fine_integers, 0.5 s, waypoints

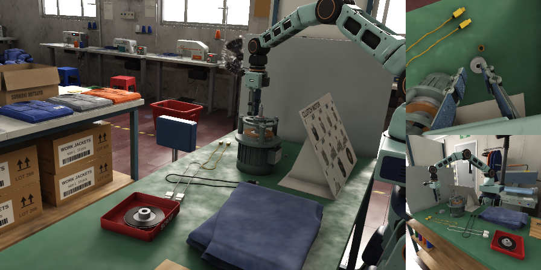R 603 -276 154, -1 0 -100, -1 -100 0, 34. Base. Camera 64 1067 520, 48 -82 -31, -86 -51 5
60313,-27581,15363,-31395,162,128,3370,0,0,0

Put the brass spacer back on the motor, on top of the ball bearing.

62218,-30919,5727,-31460,157,-24,3468,1,17,1
